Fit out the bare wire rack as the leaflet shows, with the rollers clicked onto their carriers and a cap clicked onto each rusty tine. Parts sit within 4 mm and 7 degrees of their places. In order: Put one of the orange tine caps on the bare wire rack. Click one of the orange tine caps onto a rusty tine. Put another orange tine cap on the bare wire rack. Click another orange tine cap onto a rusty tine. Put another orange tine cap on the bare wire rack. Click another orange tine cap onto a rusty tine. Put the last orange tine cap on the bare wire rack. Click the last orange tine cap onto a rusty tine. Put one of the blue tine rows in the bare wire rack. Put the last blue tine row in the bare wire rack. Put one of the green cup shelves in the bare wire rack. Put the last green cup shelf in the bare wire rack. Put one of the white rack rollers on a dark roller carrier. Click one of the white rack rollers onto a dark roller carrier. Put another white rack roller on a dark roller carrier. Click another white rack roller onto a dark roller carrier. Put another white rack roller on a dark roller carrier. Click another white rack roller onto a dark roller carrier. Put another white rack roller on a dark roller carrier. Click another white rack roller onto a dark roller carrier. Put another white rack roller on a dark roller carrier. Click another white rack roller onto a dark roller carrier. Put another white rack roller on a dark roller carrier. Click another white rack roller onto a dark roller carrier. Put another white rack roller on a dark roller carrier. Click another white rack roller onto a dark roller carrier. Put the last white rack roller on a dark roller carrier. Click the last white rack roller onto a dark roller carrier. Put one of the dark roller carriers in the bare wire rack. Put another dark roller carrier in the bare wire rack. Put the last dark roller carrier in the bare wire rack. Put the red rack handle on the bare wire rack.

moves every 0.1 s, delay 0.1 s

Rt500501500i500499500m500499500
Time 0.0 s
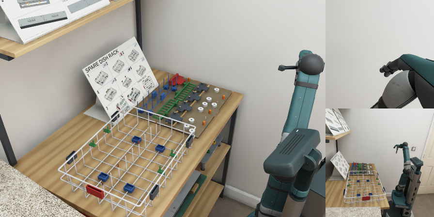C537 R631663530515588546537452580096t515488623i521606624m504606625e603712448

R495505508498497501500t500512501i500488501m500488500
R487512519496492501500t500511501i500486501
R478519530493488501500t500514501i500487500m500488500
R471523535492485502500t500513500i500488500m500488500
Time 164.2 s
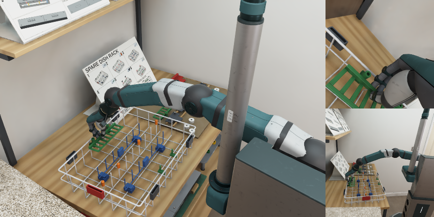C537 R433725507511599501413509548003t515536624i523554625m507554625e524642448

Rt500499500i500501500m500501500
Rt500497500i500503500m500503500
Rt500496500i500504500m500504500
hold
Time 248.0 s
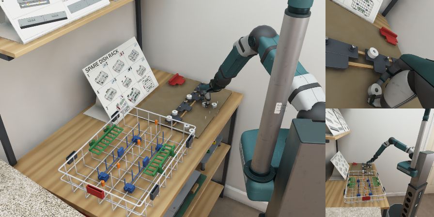C537 R552745594500600500465500594012t515528625i515567626m507543574e585624516

Rt501509497i502490497m500500497
Rt501513496i502486496
Rm500500497
Rt501513496m500500497
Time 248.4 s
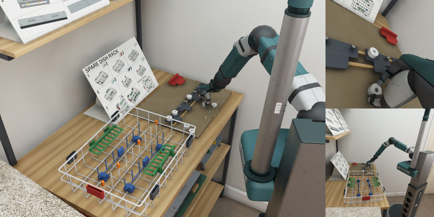C537 R552745594500600500465500594010t515529624i516565625m507543572e585624517

Ri502487496m500500497
Rt501512497m500500497
hold
Rm500500497
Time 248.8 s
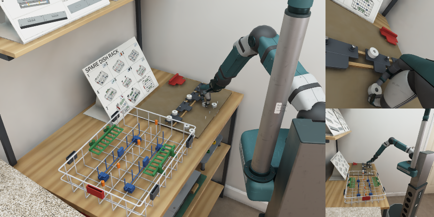C537 R552745594500600500465500594009t516530624i516565625m507543568e585624517

R500494501
R499482502m500500497
R494475512
R486477528
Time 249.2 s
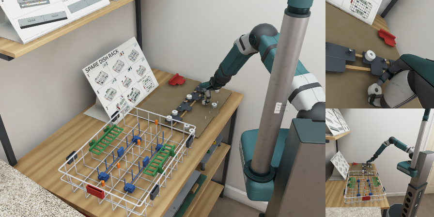C537 R551741595500600500465500594010t516529624i516565625m507543565e585622516

R479483542500499500500m500501498
R475486547
R478494540500499500500
R485506528
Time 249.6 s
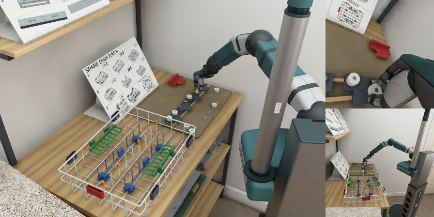C537 R543734611500600499464501593010t516529624i516565625m507544563e584628518

R493513515
R497509506
hold
hold
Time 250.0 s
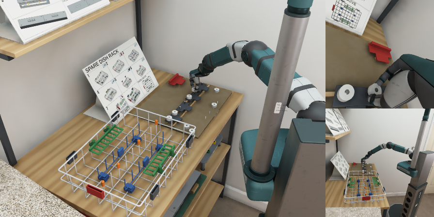C537 R540737617500600499463501593010t516529624i516565625m507544563e582640521

R501500500
hold
R501501499499501500500
R501501498
hold
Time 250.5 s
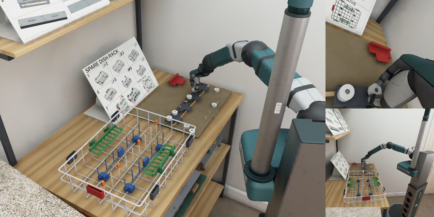C537 R540738616500600499464501593010t516529624i516565625m507544563e582640521

hold
R500500500499500500500
hold
R501500499
hold
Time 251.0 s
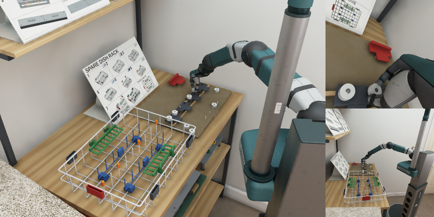C537 R540738616500600498464502593010t516529624i516565625m507544563e582640521

hold
R500500500
hold
R500502501499500500500
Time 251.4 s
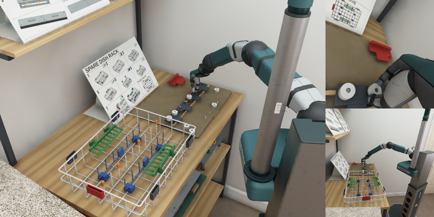C537 R540738616500600498464502593010t516529624i516565625m507544563e582640521

R500503501
R500504501
R500504500
R500504500
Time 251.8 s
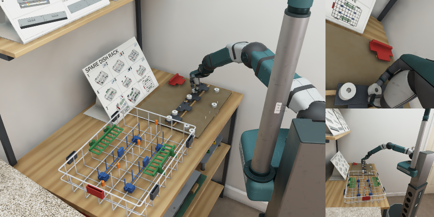C537 R540739616500600497464503593010t516529624i516565625m507544563e582641521

R500504500
hold
R500501500
hold
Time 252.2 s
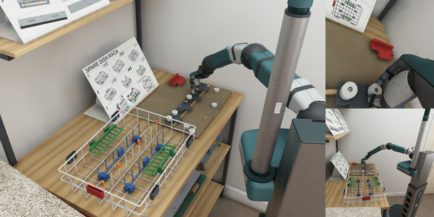C537 R540740616500600497464503593010t516529624i516565625m507544563e582643521

hold
R500501500t500507498i501494498
R500502500t500501500i500499500
R500501500t500498500i500502500
R500497500t500496500i500504500
R500493499503500501500i500503500
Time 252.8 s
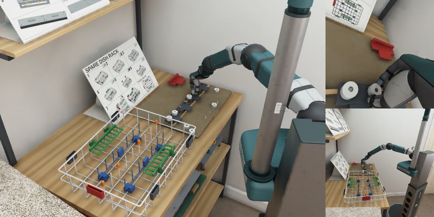C537 R540741616500600497464503593013t516527624i515567625m507544563e582643521

R500491499505500502500t500497500m500500501
R500493499504500502500m500499505
Rm500499506
Rm499500506
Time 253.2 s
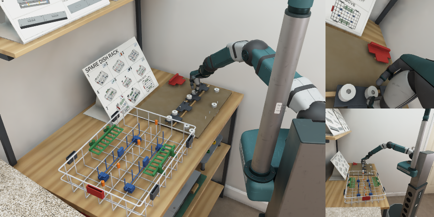C537 R540738616498600502464497593017t515524624i515569625m507544566e582639520

Rm499500506
Rt500506500i500494500m500500506
Rt500512500i500488500m500500504
hold
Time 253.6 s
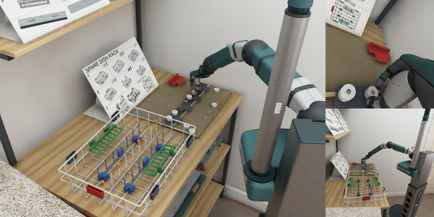C537 R540738616498600502464497593013t515527624i515567626m506543573e582639520

Rt500508498i501491498m500500499
Rt500503500i501497500m500500501
Rt501508497i502491497m500500499
Rt502519492i504480491m500500497
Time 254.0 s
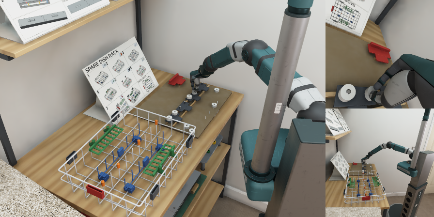C537 R540738616498600502464497593000t515537624i516556625m506543574e582639520

Rt500501499i500498499m500501500
Rt500502500i500498500m500500497
Rt500497501i500503501m500500497
Rt499497502i499505502m500500502
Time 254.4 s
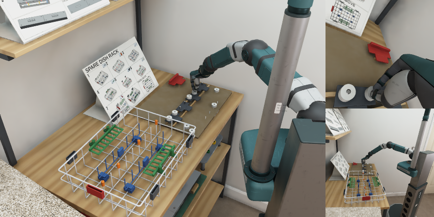C537 R540738616498600502464497593000t516540623i517552624m506544571e582639520

Rt500499500i500501500m500500503
Rt500498501i500503501m500500504
Ri500502501
Rt500499501
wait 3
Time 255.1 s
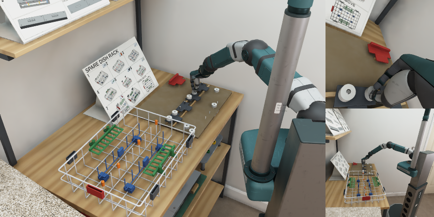C537 R540738616498600502464497593000t515537624i516557626m506544574e582639520

hold
R500501500
R500503500
R500504500
R500506499
R500508499
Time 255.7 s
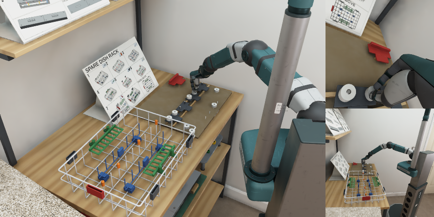C537 R540738616498600502464497593000t515537624i516557626m506544574e582639520

R501511499i500499499
R501513499
R501515499
Ri499499500
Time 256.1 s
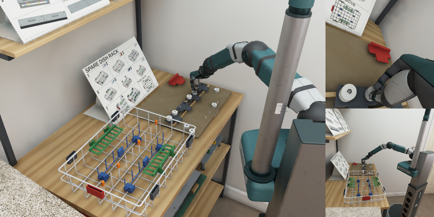C537 R540739616498600503464497593000t515536624i516557625m506544575e582640521

Rt500501500
R501510500
R501505499
R501502499
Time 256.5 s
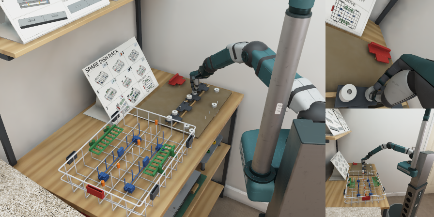C537 R540739616498600502464497593000t515536625i516557626m506544575e582640521

R501498499t500501500
hold
hold
Ri500501500
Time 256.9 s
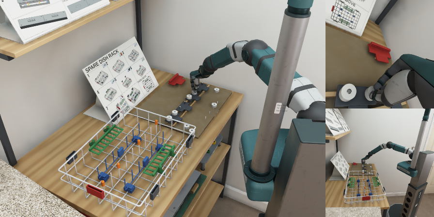C537 R540738616498600502464497593000t515537624i516557625m506544575e582639520

hold
Rt500494500i499506500
R500499501498500499500t500485500i499514500
R500499501496500498500
hold
R501500500498500499500
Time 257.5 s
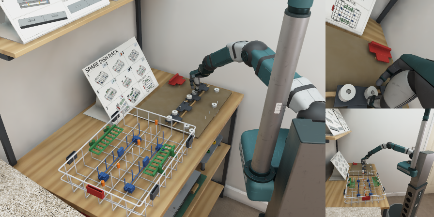C537 R540738616500600499464501593017t515524625i515569625m506544575e582640520

hold
R500500500500500500500
hold
R500501500
